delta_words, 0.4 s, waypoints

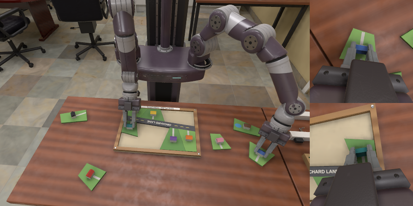R -121 683 514, -5 84 -54, -100 0 9, 28. L 438 696 380, -26 91 -33, -77 0 63, 28. Base. Camera 725, 0 73 69, 100 1 0

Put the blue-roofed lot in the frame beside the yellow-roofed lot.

R right 0 tipaway 0 close 28 L up 38 close 10 B500500500
